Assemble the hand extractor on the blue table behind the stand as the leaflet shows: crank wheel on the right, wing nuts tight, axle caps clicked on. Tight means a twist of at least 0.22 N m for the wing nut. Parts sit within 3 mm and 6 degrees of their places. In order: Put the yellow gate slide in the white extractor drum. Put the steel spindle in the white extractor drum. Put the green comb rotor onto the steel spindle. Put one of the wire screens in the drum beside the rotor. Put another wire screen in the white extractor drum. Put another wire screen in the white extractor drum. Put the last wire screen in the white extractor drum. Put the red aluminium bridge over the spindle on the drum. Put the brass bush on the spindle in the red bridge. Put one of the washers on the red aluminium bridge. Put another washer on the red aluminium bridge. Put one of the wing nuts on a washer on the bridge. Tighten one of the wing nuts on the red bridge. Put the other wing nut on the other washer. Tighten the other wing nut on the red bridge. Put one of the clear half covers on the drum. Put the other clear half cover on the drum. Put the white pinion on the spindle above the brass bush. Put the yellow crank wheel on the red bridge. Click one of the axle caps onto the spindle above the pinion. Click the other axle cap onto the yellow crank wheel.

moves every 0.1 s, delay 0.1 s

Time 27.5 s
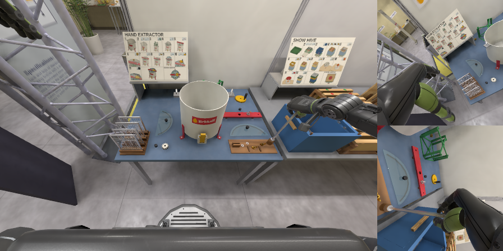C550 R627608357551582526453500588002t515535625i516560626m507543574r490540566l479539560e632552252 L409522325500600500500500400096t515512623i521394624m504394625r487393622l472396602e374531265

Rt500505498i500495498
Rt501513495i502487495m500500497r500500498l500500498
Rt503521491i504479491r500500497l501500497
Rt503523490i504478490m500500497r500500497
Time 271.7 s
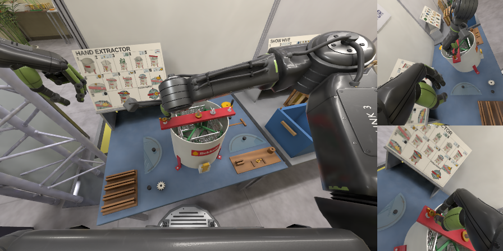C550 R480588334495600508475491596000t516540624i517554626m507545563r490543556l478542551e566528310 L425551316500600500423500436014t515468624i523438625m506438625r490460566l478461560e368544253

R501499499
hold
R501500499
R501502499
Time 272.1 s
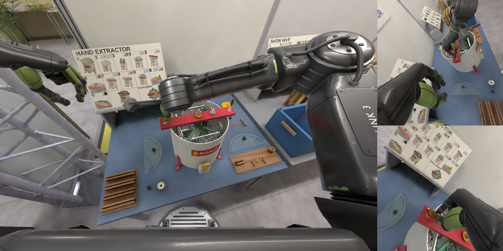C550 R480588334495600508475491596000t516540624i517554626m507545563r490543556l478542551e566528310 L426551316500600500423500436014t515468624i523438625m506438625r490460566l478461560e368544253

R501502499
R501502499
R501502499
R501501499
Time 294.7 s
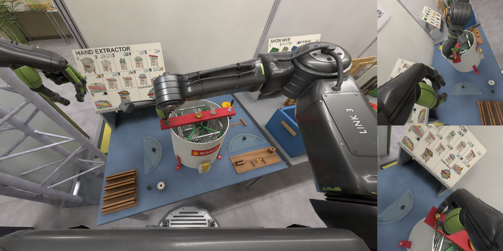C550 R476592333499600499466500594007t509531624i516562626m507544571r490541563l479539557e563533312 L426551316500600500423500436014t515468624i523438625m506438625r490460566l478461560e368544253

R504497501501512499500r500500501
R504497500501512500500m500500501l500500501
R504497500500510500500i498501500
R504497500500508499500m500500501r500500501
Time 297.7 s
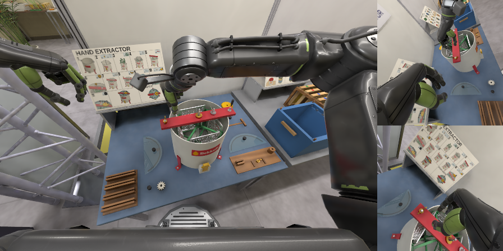C550 R490574332500600500454500589014t515527625i515566626m506544575r490540566l478540559e580526306 L426551316500600500423500436014t515468624i523438625m506438625r490460566l478461560e368544253

R553503496500501500500
R551506496e546508478
R551508496499501499500
R551509496499502499500
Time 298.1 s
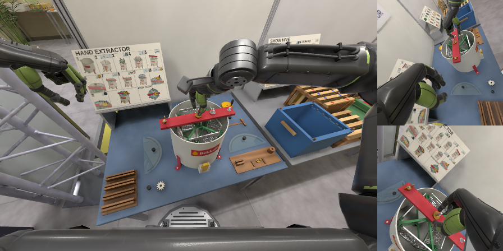C550 R510576331499600500455499589014t515527625i515566626m506544575r490540566l478540559e596529299 L425551316500600500423500436014t515468624i523438625m506438625r490460566l478461560e368544253

R552510496
R552509496500501500500
R552509496500501500500
R552509496e532513458
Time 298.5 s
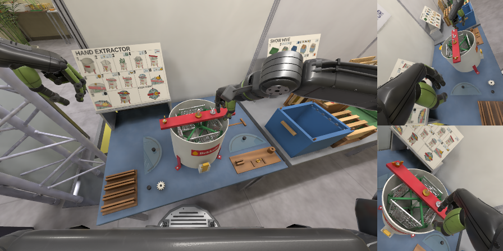C550 R532581330499600500457500590014t515527625i515566626m506544575r490540566l478540559e614536285 L425551316500600500423500436014t515468624i523438625m506438625r490460566l478461560e368544253

R551509496500501499500
R551508496500502499500
R551510495
R551510496
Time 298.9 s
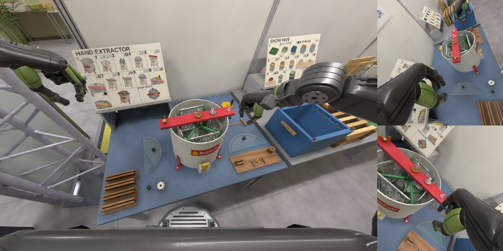C550 R554585329500600500459500591014t515527625i515566626m506544575r490540566l478540559e627543266 L425551316500600500423500436014t515468624i523438625m506438625r490460566l478461560e368544253

R550511496499501500500
R549514496
R548519496500501499500
R545524496500502499500
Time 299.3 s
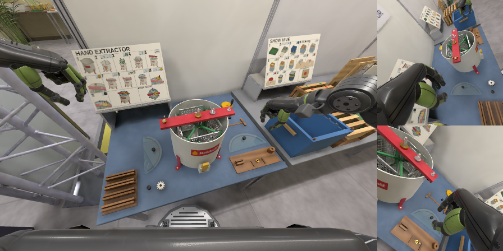C550 R576591327499600500460500591014t515527625i515566626m506544575r490540566l478540559e633550248 L425551316500600500423500436014t515468624i523438625m506438625r490460566l478461560e367544253

R542529496
R537534496500501500500
R532539496
R525543497500501499500
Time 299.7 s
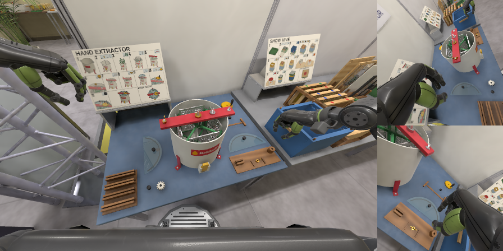C550 R595608326499600500462500592014t515527625i515566626m506544575r490540566l478540559e633553234 L425551316500600500423500436014t515468624i523438625m506438625r490460566l478461560e367544253

R519546498
R512548499500501500500
R508549499
R504550499501501500500
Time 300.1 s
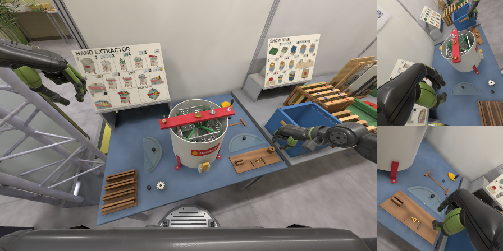C550 R602629326499600499463501593014t515527625i515566626m506544575r490540566l478540559e633554237 L425551316500600500423500436014t515468624i523438625m506438625r490460566l478461560e367544253

R502550498501502499500
R500549498
R500548499e497508530
R500541500
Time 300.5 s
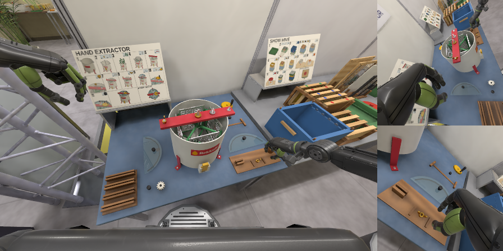C550 R602649326500600499465501594014t515527625i515566626m506544575r490540566l478540559e633556244 L425551316500600500423500436014t515468624i523438625m506438625r490460566l478461560e367544253

R500529501
R500517498500501500500
hold
hold
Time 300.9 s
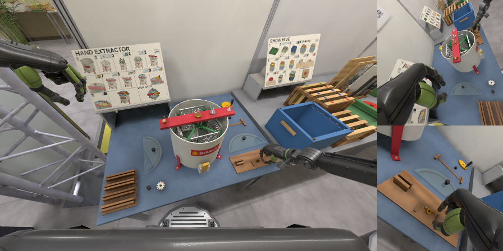C550 R602661325500600500466500594014t515527625i515566626m506544575r490540566l478540559e631560253 L425551316500600500423500436014t515468624i523438625m506438625r490460566l478461560e367544253

hold
hold
hold
R499499499
hold
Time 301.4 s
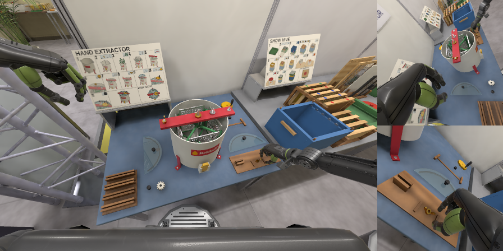C550 R602660326500600500466500594014t515527625i515566626m506544575r490540566l478540559e631560253 L425551316500600500423500436014t515468624i523438625m506438625r490460566l478461560e367544253

R499499500
R499499500
hold
hold
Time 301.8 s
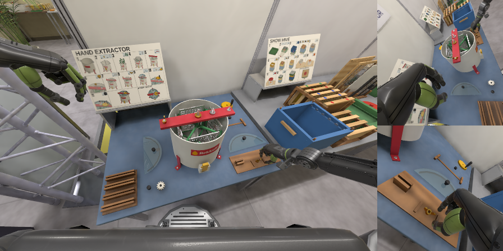C550 R602661326500600500466500594014t515527625i515566626m506544575r490540566l478540559e631560253 L425551316500600500423500436014t515468624i523438625m506438625r490460566l478461560e367544253

R498504504500501500500
R496509507500502500500
R496512505
R499511502
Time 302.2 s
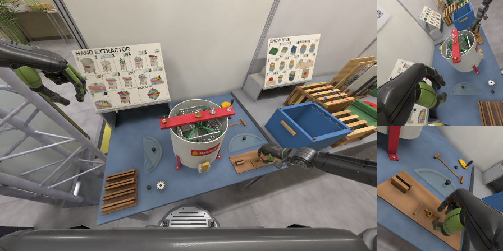C550 R601663328500600499467500595014t515527625i515566626m506544575r490540566l478540559e630562255 L425551316500600500423500436014t515468624i523438625m506438625r490460566l478461560e367544253

R500506500
hold
R500499499
hold
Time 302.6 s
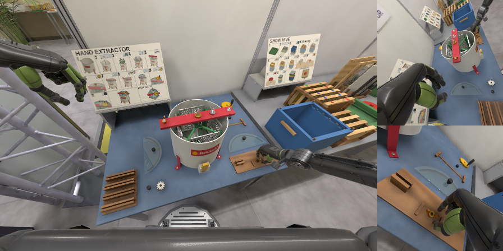C550 R600666328500600500467500595014t515527625i515566626m506544575r490540566l478540559e630564257 L425551316500600500423500436014t515468624i523438625m506438625r490460566l478461560e367544253

Rt500506500i501494500
hold
Rt500506500i501493500
Rt500505500i501494500
Rt500505500i501494500
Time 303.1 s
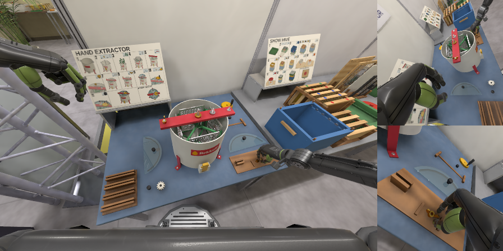C550 R600666328500600500467500595005t515532625i516560626m506544575r490540566l478540559e630564257 L425551316500600500423500436014t515468624i523438625m506438625r490460566l478461560e367544253

Rt500505500i501494500
Rt499505499i500494499
Rt500506500
Rt500503499i500496499
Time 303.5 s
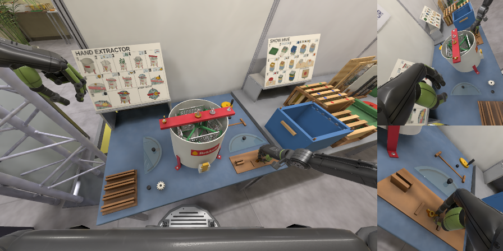C550 R600666328500600500467500595000t515538625i517554626m506544575r490540566l478540559e630564257 L425551316500600500423500436014t515468624i523438625m506438625r490460566l478461560e367544253

Rt501507497i501492497m500500498r500500499l501500499
Rt501510495i502487495m500500497r500500497l501500497
Rt501512496i502487495m500500497
Rm500500497r500500497l500500498
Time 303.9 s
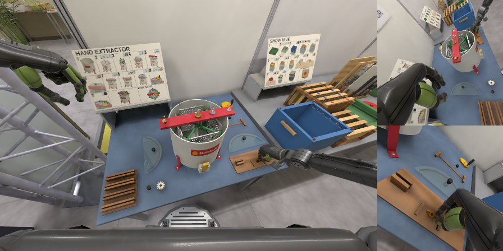C550 R600666328500600500467500595000t515538624i517552625m506544572r490540564l479540557e630564257 L425551316500600500423500436014t515468624i523438625m506438625r490460566l478461560e367544253

Rt502512496m500500497r500500497l500500498
Rm500500497l500501498
Rm500500497r500500497l501501498
hold
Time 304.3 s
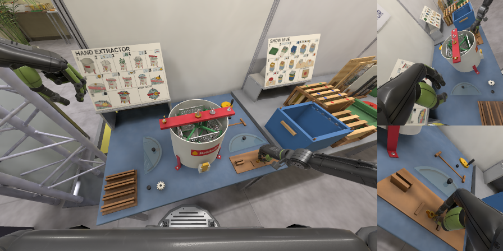C550 R600666328500600500467500595000t515539624i516552626m506544568r490540561l479540555e630564257 L425551316500600500423500436014t515468624i523438625m506438625r490460566l478461560e367544253

R500497499m500500497r500501497l500501498
R500488500
R499477500501502500500m500500497l500500498
R497464501501507500500r499501498l500501498
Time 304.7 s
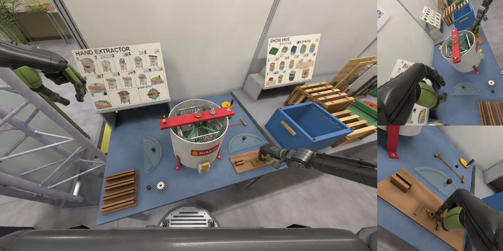C550 R600664328500600500467500595000t515539624i516552626m506544565r491541558l479541552e630563256 L425551316500600500423500436014t515468624i523438625m506438625r490460566l478461560e367544253

R494455502500511500500
R489451505500513500500m500501499r499501499
R485452507500514500500
R482454509500514500500
